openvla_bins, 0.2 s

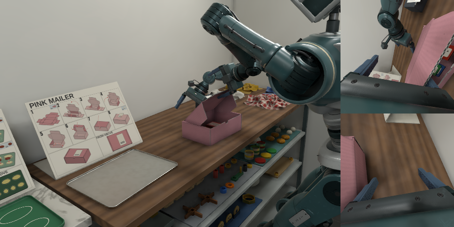R 76 -5 1527, -57 82 7, -67 -51 53, 110. L 203 -126 1352, -60 29 75, 39 92 -4, 100. Base. Camera 1340, -4 -95 -32

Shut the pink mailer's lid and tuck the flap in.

128 128 128 128 128 128 255 125 139 136 118 132 118 231 128 128 128
